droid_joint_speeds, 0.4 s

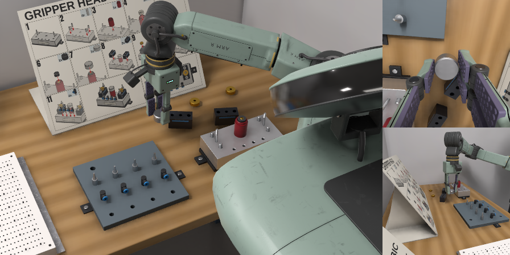R joints 50 103 -78 100 -76 99 -42, 723 10 92, 1 0 -100, 100 7 1, 30. Torso joints 618. Base. Camera -271 483 1070, 64 -36 -68, -47 -88 3

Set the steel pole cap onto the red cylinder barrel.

[0.48, 0.05, 0.17, 0.25, 0.15, 0.06, -1.33, 1.00, -0.004, 0.000, 0.000, 0.000]
